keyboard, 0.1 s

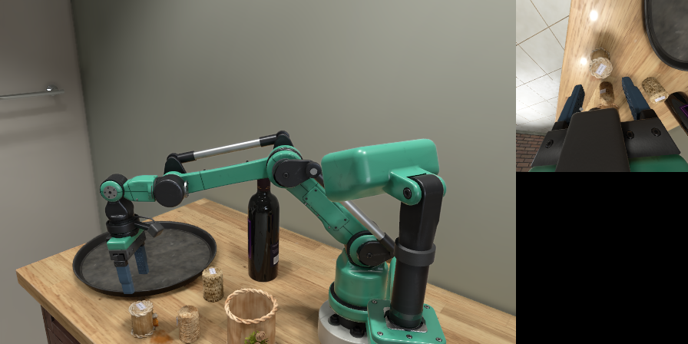R -228 440 677, 12 99 -1, 15 0 99, 55. Camera 562, 0 32 95, 100 0 0

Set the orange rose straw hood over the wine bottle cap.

> d1 f7
